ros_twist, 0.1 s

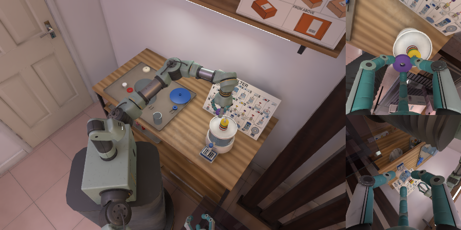R 355 -250 298, -1 77 -64, -1 64 77, 40, tips 0 -28 147, 24 14 147, -24 14 147. L 562 283 293, 0 0 -100, 97 26 0, 37, tips 0 25 146, 25 -14 146, -22 -13 146. Base. Camera 254 -421 1268, 4 59 -81, 100 -9 -2

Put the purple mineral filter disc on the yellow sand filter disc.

right_twist: {linear: {x: 0.000, y: -0.005, z: -0.001}, angular: {x: 0.00, y: 0.00, z: 0.00}}
right_gripper: {position: 0.040}
right_thumb: {thumb_x: 0.000, thumb_y: 0.000, thumb_z: 0.000}
right_index: {index_x: 0.000, index_y: 0.000, index_z: 0.000}
right_middle: {middle_x: 0.000, middle_y: 0.000, middle_z: 0.000}
left_twist: {linear: {x: 0.062, y: -0.049, z: -0.025}, angular: {x: 0.00, y: 0.00, z: 0.00}}
left_gripper: {position: 0.023}
left_thumb: {thumb_x: 0.000, thumb_y: 0.000, thumb_z: 0.000}
left_index: {index_x: 0.000, index_y: 0.000, index_z: 0.000}
left_middle: {middle_x: 0.000, middle_y: 0.000, middle_z: 0.000}
cmd_vel: {linear: {x: 0.000, y: 0.000}, angular: {z: 0.00}}
